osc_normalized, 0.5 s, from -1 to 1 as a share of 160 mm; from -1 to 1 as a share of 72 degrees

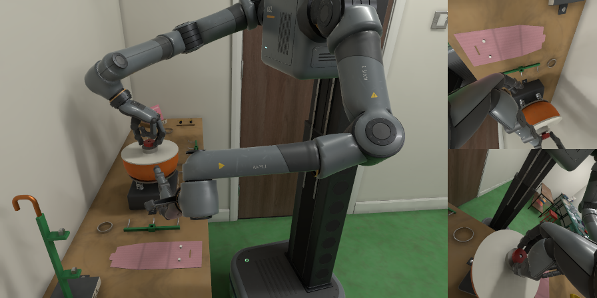R 528 0 209, 0 0 -100, -96 26 0, 30, tips 16 22 123, 25 68 125, 6 69 125, -13 40 66. L 510 187 151, 31 -95 10, 2 11 99, 96, tips 17 13 122, 29 -106 123, 6 -107 124, -18 -107 121. Base. Camera 505 837 579, -22 -87 -44, -97 25 0

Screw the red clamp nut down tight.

[-0.002, 0.002, -0.001, -0.001, 0.000, -0.238, 0.76, 0.011, 0.078, -0.018, -0.001, -0.023, -0.007, 0.000, -0.042, -0.016, 0.001, -0.002, -0.009, 0.000, 0.000, 0.000, 0.000, 0.000, 0.000, -1.00, 0.000, 0.000, 0.000, 0.000, 0.000, 0.000, 0.000, 0.000, 0.000, 0.000, 0.000, 0.000, 0.000, 0.000, 0.000]
